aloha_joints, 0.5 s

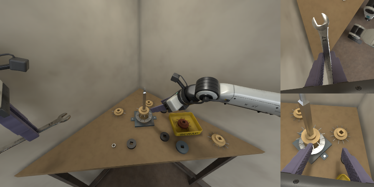R joints 76 61 -81 122 -117 56 31, 512 -159 113, 52 36 -78, 57 -82 0, 76. L joints 138 64 -120 120 114 -93 -1, 359 290 221, 0 0 -100, -80 -60 0, 17. Torso joints 327. Base. Camera 154 -12 506, 77 -11 -64, -14 -99 0
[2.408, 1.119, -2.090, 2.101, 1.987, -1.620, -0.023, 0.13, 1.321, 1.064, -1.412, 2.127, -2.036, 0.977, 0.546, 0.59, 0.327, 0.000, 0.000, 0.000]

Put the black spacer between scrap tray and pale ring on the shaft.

[2.409, 1.119, -2.089, 2.101, 1.988, -1.621, -0.023, 0.00, 1.265, 1.053, -1.474, 1.900, -2.103, 0.845, 0.551, 0.59, 0.327, 0.000, 0.000, 0.000]
